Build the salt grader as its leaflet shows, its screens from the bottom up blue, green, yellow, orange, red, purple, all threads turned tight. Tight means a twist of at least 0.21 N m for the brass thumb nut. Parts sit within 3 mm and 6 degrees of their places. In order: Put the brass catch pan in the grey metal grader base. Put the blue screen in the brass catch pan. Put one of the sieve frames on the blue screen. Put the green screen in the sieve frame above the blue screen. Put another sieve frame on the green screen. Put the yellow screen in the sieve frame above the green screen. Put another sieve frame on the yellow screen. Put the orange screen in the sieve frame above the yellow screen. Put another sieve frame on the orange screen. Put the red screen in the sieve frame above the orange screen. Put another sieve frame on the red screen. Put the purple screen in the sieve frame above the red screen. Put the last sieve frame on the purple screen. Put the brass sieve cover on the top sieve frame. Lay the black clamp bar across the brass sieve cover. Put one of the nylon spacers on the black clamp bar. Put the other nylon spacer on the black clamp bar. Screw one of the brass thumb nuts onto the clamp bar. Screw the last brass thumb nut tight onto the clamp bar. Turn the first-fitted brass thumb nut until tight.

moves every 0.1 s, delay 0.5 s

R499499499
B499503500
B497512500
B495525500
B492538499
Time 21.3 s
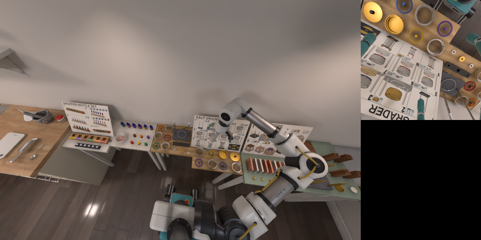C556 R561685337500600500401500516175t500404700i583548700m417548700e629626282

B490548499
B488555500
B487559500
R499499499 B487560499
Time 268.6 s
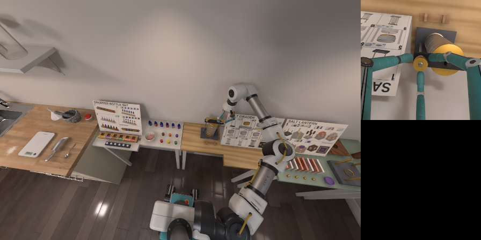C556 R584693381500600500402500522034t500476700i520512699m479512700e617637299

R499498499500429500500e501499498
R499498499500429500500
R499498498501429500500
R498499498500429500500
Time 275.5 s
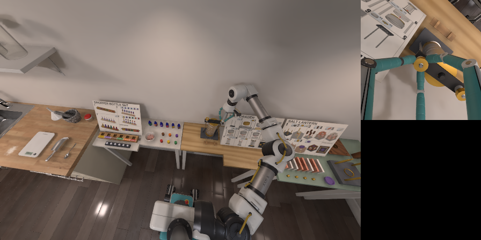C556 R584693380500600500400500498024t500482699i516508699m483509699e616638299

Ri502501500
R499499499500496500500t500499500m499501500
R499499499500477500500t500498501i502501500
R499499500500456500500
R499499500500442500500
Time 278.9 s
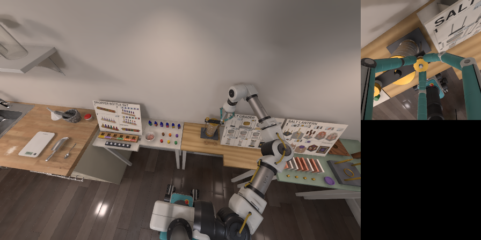C556 R585693381501600500530500405020t500485698i514503698m485512699e617639300

R499498498501505500500i472502491m519474489
R499498499500505499500
R498498499500504499500
R498498499500504500500
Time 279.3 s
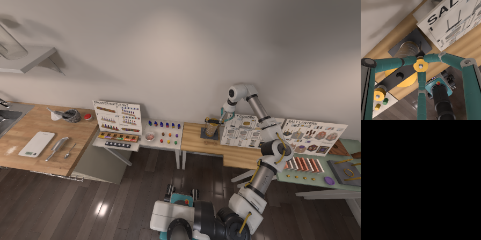C556 R585693381500600500522500402020t500485698i514504698m485511699e617639300

R498498498500505500500
R498498499500505500500
R498498499500505500500
R498498499500504500500i475501491m523477488
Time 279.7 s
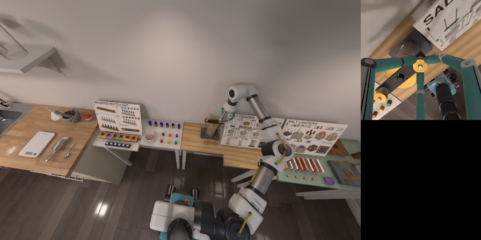C556 R585693381501600500517500401020t500485698i512507698m482509700e617639300

R498498499501505500500
R497498499501505500500
R497498498500505500500
R497498499500505499500
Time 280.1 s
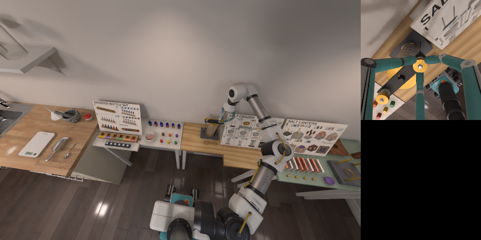C556 R585693381500600500512500401020t500485698i512507698m482509700e616639300

R497498499500504499500
R497498498500505500500
R498498498500507500500
R498498499500510500500
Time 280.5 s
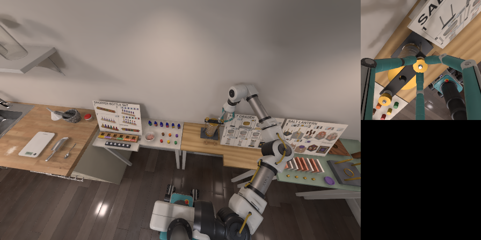C556 R585693381500600500506500400020t500485698i511507698m481508700e616639299

R497498499500509500500
R497498499501507500500
R498498499501506500500t500514495i476501491
R498498499500505500500
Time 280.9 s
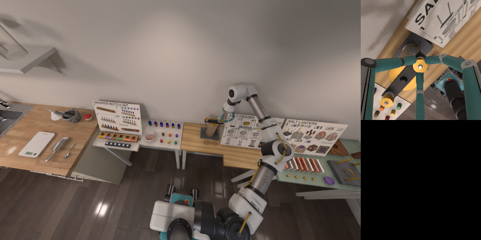C556 R585693381500600500499500400020t500485698i511507698m481508700e616639300

R497498499500505500500
R497498499500505499500
R498498498500508499500
R498498498500511500500
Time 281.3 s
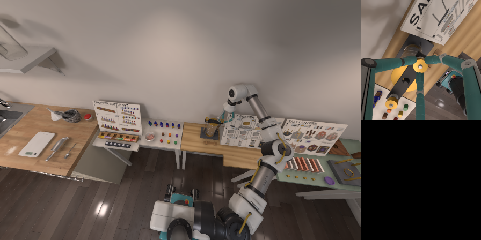C556 R585693381500600500490500400020t500485698i512507698m482509700e616639300

R498498499500512500500i476501492m524477487
R498498499501513500500
R498498499501513500500
R498498499500513500500
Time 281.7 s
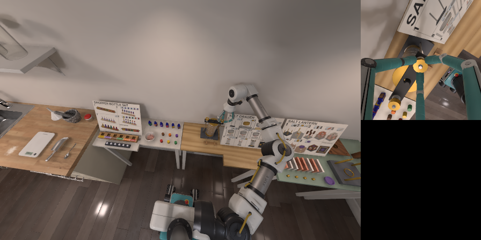C556 R585693381501600500483500401020t500485698i512507698m482509700e616639300

R498498499500513500500
R498498499500513499500
R498498499500510499500
R498498499500507500500
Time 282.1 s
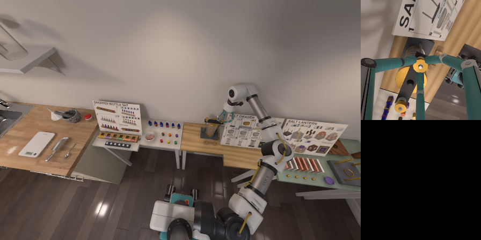C556 R585693381500600500470500405020t500485697i512507698m482509699e617639299

R498498499500506500500t500513496i477501492
R498498499501505500500
R498498499501505500500
R498498499500505500500
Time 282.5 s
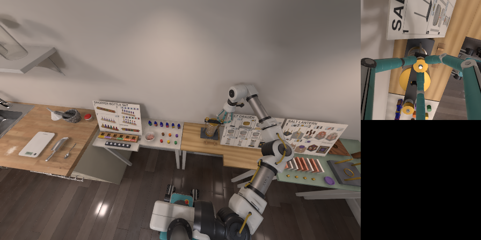C556 R585693381501600500456500410020t500485697i512507698m482509699e616639300

R498498499500505500500
R498498499500505500500
R498498499500505499500
R498498499500505499500i477503492m522474487
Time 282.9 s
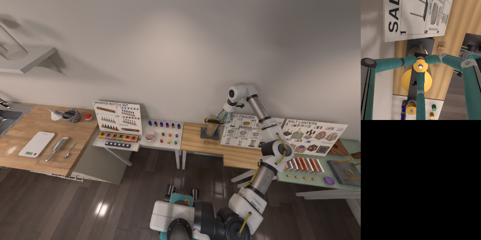C556 R585693381500600500451500413020t500485698i513507698m483510699e617639299

R498498499500505500500
R499498499500506500500
R499498499500508500500
R498498499500511500500
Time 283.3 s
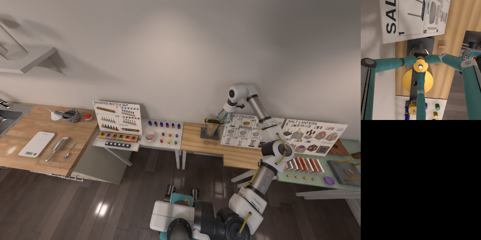C556 R585693381500600500446500416020t500485698i513506698m483510699e616639299

R498499499500499500500
hold
hold
hold
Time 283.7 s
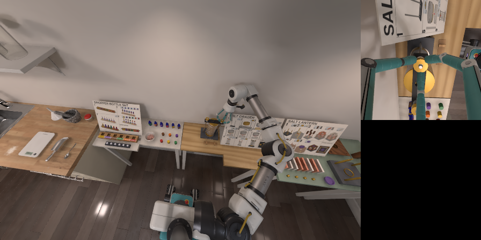C556 R585693381500600500441500419020t500485698i513507698m483510699e616639300

hold
hold
R498498499500505500500i478503493
R499498499500509500500
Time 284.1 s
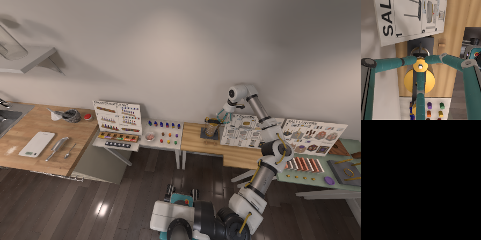C556 R585693381500600500442500418020t500485698i513507698m483509699e617639300

R499498499500512500500
R499498499500513499500
R498498499500513499500
R498498499500513500500
R499499499501511500500
R499499499500498500500
